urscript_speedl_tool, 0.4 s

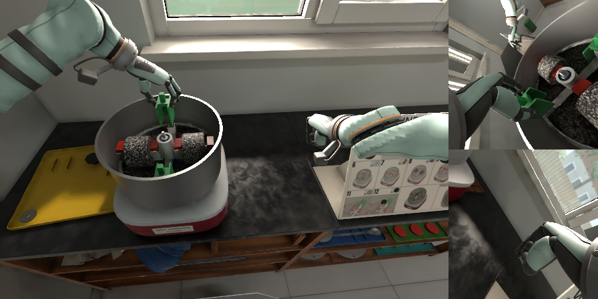R 230 366 356, 11 96 24, -24 -21 95, 0, tips 18 36 68, 15 37 103, 5 36 63. L -148 287 405, -1 99 14, -100 0 -9, 27, tips 12 -20 104, 18 -59 105, 3 -60 105. Base. Camera 563, 1 75 66, 100 -1 0

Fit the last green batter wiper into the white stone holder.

speedl(in_tool([0.000, 0.000, 0.000, 0.00, 0.00, 0.00]), a=5) # right
rq_move(255) # right
set_thumb([0.000, 0.000, 0.000]) # right
set_index([0.000, 0.000, 0.000]) # right
set_middle([0.000, 0.000, 0.000]) # right
speedl(in_tool([0.004, -0.007, 0.032, -0.01, 0.01, -0.02]), a=5) # left
rq_move(216) # left
set_thumb([0.000, 0.000, 0.000]) # left
set_index([0.000, 0.000, 0.000]) # left
set_middle([0.000, 0.000, 0.000]) # left
set_base([0.000, 0.000, 0.000])
